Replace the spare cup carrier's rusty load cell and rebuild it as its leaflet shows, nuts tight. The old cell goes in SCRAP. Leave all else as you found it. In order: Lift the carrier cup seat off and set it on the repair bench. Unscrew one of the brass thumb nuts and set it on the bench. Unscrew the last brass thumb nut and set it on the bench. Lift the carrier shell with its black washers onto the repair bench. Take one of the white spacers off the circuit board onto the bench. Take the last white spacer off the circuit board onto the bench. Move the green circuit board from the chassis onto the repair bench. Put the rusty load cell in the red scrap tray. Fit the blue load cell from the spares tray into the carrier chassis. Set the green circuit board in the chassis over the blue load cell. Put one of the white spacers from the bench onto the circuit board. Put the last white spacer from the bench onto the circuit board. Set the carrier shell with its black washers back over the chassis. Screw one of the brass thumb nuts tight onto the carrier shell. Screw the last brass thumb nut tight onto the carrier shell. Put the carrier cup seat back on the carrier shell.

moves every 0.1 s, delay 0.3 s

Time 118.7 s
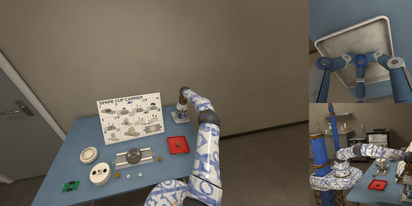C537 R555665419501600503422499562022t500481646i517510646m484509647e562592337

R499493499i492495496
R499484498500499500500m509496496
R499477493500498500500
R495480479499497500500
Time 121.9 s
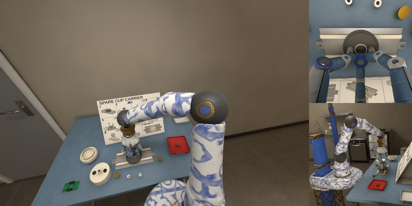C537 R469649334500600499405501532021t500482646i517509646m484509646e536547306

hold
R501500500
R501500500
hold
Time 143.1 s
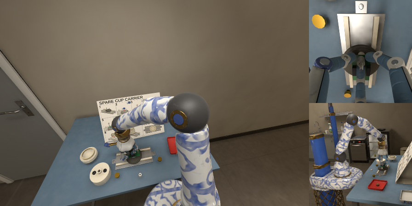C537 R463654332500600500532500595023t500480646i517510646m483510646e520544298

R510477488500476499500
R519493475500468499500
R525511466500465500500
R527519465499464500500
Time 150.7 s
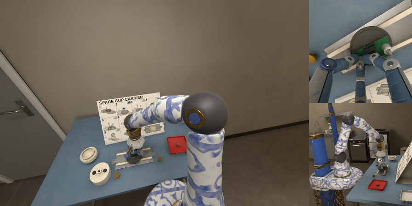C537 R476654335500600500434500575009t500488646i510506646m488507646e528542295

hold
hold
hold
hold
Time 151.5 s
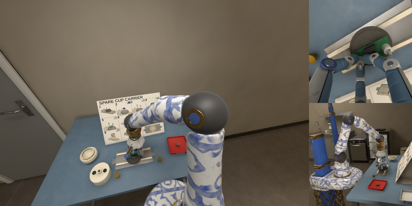C537 R476654335500600500434500575009t500488646i510506646m488507646e528542295

Rt500498500i502501500m498501500
Rt500497500i502501500m498501500
Rt500495500i505503500m496502500
Rt500495500m497502500
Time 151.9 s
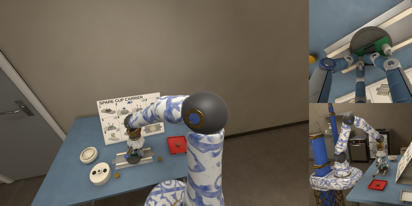C537 R476654335500600500434500575013t500486646i512507646m486508646e528542295

Ri504502500m498501500
R500499500t500497500i503502500m499501500
R500492500t500493500i507504500m494503500
R500483500500501500500t500488500i511506500m490506500
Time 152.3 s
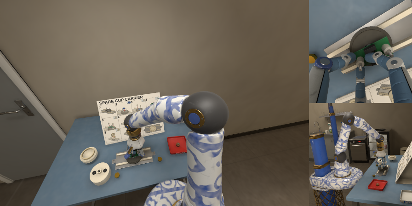C537 R476654335500600500434500575022t500481646i516509646m483510646e528542295

R497475498500507500500t500484500i514508500m486508500
R493473496500514500500t500482500i516509500m484509500
R480482490500519500500t500482500i516509500m483510500
R466495482499522500500t500482500i517510500m483510500
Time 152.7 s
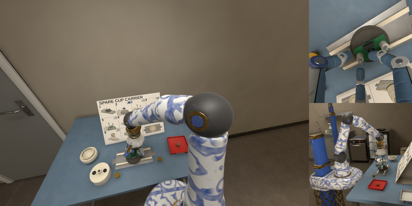C537 R475649334500600500436500577040t500472646i524514646m476514646e528541293

R458502479499524500500t500482500i517510500m484510500
R456503477500524500500m488507500
R456505477500525501500t500493500
R457507477500525501500
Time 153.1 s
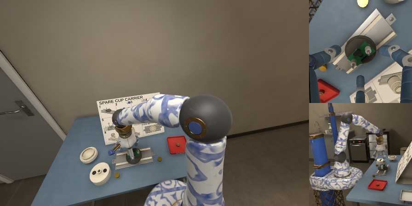C537 R464643329500600500462500593085t500449646i543525647m457525647e525540289

R460509479500523501500
R463510480500522501500
R468509483500519501500
R474508486500515501500
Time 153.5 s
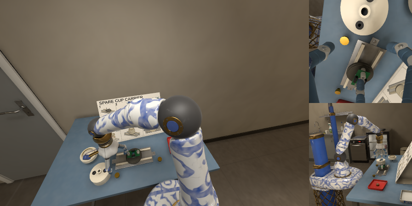C537 R445645319501600500499500600105t500439646i552530646m448530647e514544294

R480507489500512501500
R485505492500509501500
R492502496500505501500
hold
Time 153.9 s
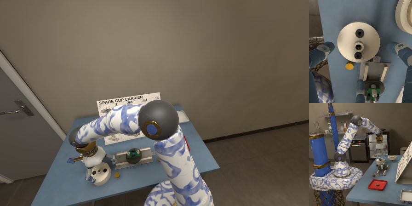C537 R431649311501600500526500596105t500439646i552530646m447530647e503548296

R500500500
hold
hold
R500504500
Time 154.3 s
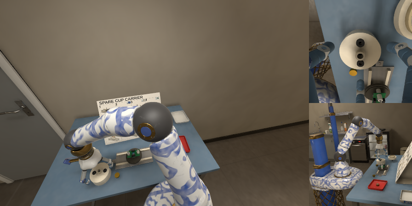C537 R428650310500600500533500595105t500439646i552530646m447530647e499550296

R500509500
R500512500
R500513500e497505507
R500514500
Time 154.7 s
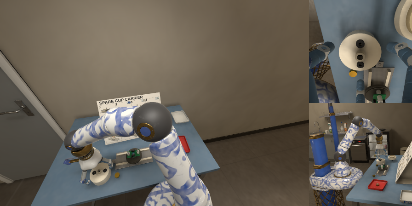C537 R428652310500600500533500595105t500439646i552530646m447530647e499550296

R500515500t500505500i498499500m502499500
R500513500t500510500i493496500m507496500
R500510500t500513500i489494500m510494500
Rt500509500i490494500m510494500
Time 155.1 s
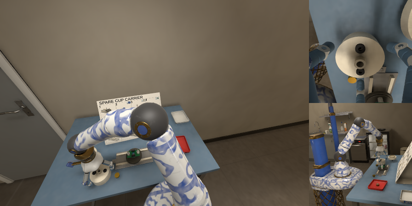C537 R428658310500600500533500595105t500439646i552530646m447530647e497552298

Rt500496500i498499500m502499500
R501501500t500501500i493496500m508495500
Rt500506500i487493499m514492499
Rt500508500i486492499m514492499
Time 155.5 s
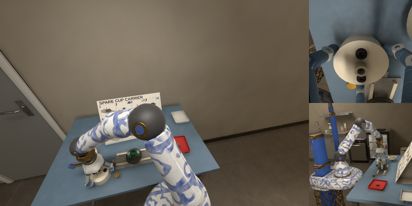C537 R428662310500600500532500595091t500448647i546527646m452527647e495554300

Ri486493499
hold
hold
R500498500m514494499
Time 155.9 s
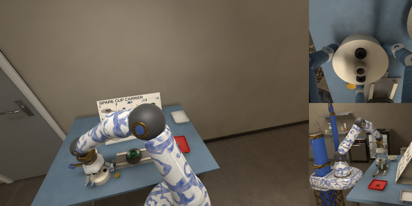C537 R428662310500600500532500595090t500447647i546526646m453526647e495554300

R500494500
R504485502
R509478505
R519475511
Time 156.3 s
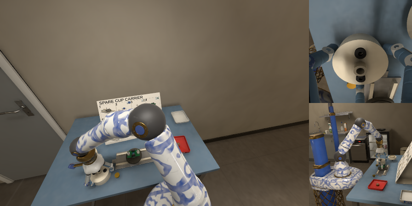C537 R428661310500600500532500595090t500447647i546525646m453526647e496554299

R527476516
R533475520
R536475521
R538478521
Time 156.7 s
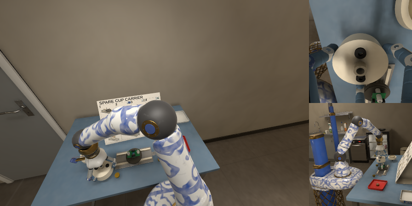C537 R434652314500600500532500595090t500447647i546525646m453526647e502549297

R539482522
R540486524
R540491524
R535501520
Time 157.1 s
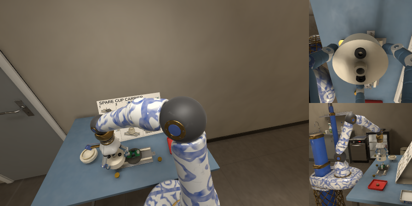C537 R448642321499600500532500595090t500447647i546525646m454526647e515542291

R528509516
R515515509
R504517503
R500515500
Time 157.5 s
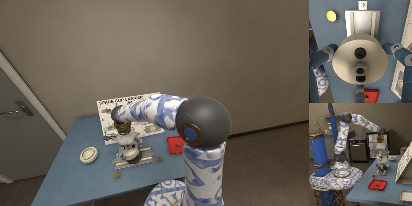C537 R467640332499600500532501595090t500447647i546525646m454526647e522539286

R500511500
hold
R500501500
hold
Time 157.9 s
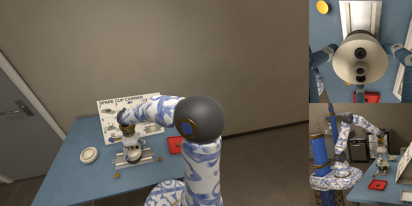C537 R469647334500600499532501595090t500447647i546525646m454526647e522540289

hold
hold
hold
R500501500
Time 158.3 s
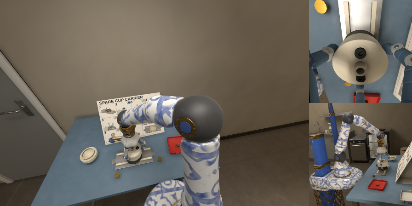C537 R469648334500600500532500595090t500447647i546525646m454526647e522540290

R500503500
R500504500
R500504500
R500504500
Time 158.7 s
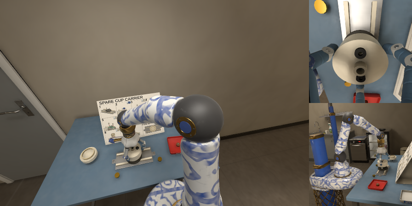C537 R469648334500600500532500595090t500447647i546525646m454526647e522540290

R500504500i486495499m514495499
R500504500
R500504500e502501504
R500505500e502501504
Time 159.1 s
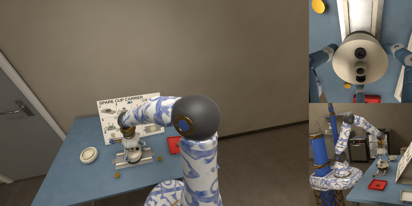C537 R469650334500600500532500595090t500447647i546525646m454526647e521541291

R500505500e500501503
R500504499e500501502
R500504500
R500504500
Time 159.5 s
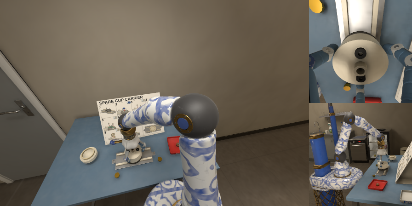C537 R469653334500600500532500595090t500447647i546526646m454526647e521542293

R500504500
R501504500
R501503500
hold
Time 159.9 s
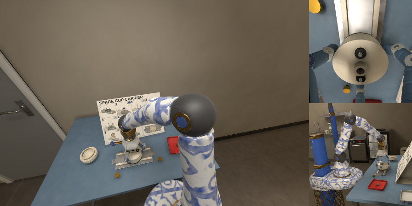C537 R469654334500600500532500595090t500447647i546526646m454526647e521542294

R500502500500501500500
R500500500500500500500
hold
hold
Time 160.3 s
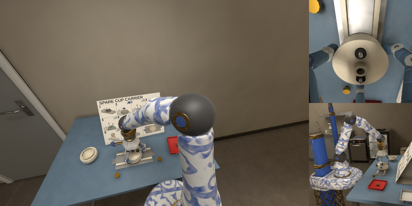C537 R469655334500600500533500595090t500447647i546526646m454526647e521542295

hold
hold
hold
R500500500500501500500t500504500i492497500m508497500
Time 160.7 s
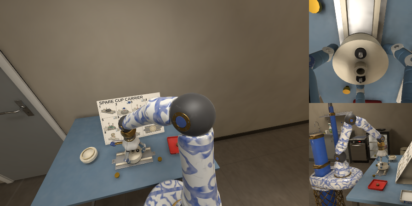C537 R469655334500600500532500595090t500447647i546526646m454526647e521542295

Rt500501500i499500500m501500500
Rt500499500i501500500m499500500
Rt500498500i501501500m499501500
Rt500498500i501501500m498501500
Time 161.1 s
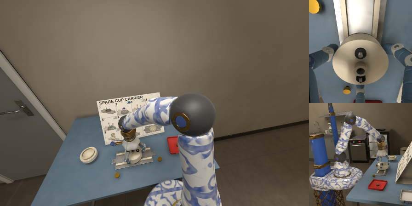C537 R469655334500600500533500594091t500447647i546526647m453526647e521542295

Rt500497500i502501500
Rt500494500i505504500m495503500
Rm496503500
hold
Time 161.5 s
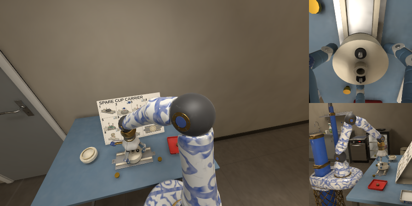C537 R469655334500600500533500594095t500445647i548527647m452527647e521542294

hold
R501487500
R502474500500497500500t500506500i497499500m502499500
R508470499500485500500t500511500i492496500m507496500
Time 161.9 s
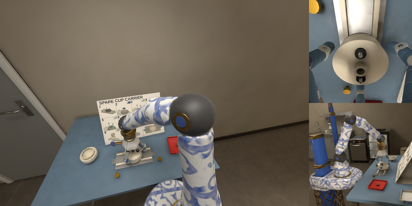C537 R469655334500600500533500594105t500439647i553530647m448530647e521542295

R516473498500472500500t500513500i489494500m510494500
R530486497500463500500t500508500i490494500m510494500
R543499496500458499500i490494500m510494500
R549506495500455499500t500502500i490494500m510494500
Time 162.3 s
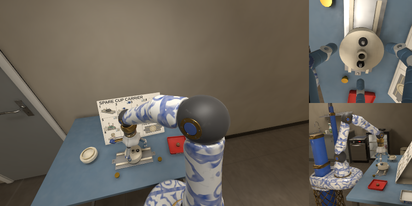C537 R472644333499600500518500598094t500447647i548528647m451528647e524540288

R549509495500455499500t500505500i490494500m511494500
R542516495500458499500t500511500i490494500m511494500
R535524496500461499500t500512500i490494500m511494500
R527526498500467499500t500513500i490494500m510494500
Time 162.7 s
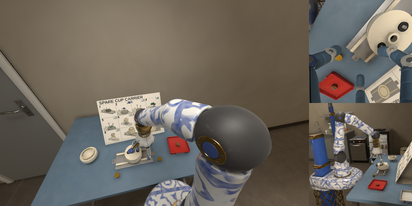C537 R490644332499600500454499589072t500453647i536521647m463521647e528536276

R519523498500473499500t500513500i496497500m505497500
R514518498500479499500t500506500i496498500m504498500
R510513498500484499500t500502499
R506507499500492499500t500504498i493496498m507496498
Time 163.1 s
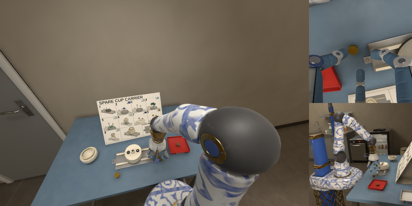C537 R505654330498600500414499551044t500468647i525514647m475514647e530536275

R502502500t500501500i499500500m501499500
Rt500505499i496497498m505497498
Rt500500501i502501501m497502501
R500501500
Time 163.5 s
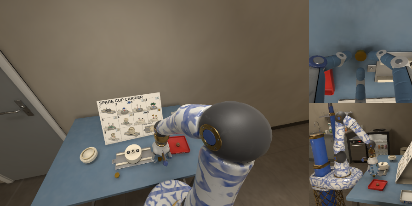C537 R508659330499600499406500534033t500474646i520512646m480512646e532537279

R500505500m497502501
R499509500
R499511500
R500511500t500503500i497499500m502498500
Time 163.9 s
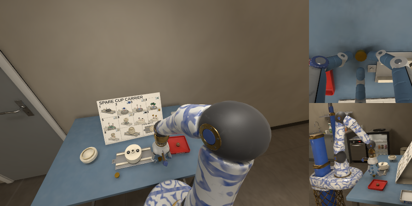C537 R508660330500600500406500534034t500475647i521512646m479512647e532537279

Rt500509500i493496500m507496500
R500501500t500503499i498499499m502499499
Rt500506498i492495497m508496497
Rt500501500i500499500m503498500
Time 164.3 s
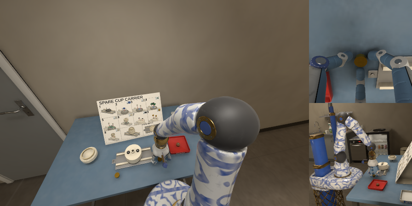C537 R508664330500600499406500534032t500476647i520512647m479512647e532538284

Rt500499501i501500501m500500501
Rt500503498i495497498m504498498
Rt500508496i489494494m509495494
Rm510494494
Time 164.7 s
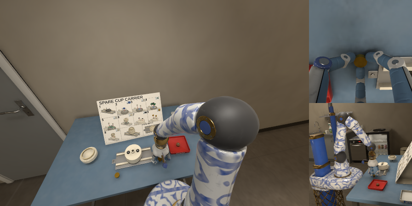C537 R508664330500600500406500534023t500480647i517510646m483510646e532538284

Rt500508497i490494495
hold
Rt500509497i490494495m510495496
Ri489494495
